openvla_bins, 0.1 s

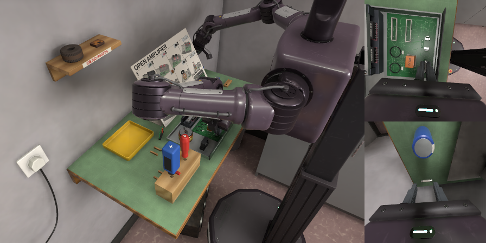R 31 -339 1478, -38 46 80, -57 57 -60, 43. L 150 40 1082, 16 52 84, 86 35 -38, 5. Base. Camera 804, -1 -72 -69

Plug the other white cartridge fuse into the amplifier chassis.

127 129 129 127 129 128 99 128 128 128 128 128 128 0 128 128 128
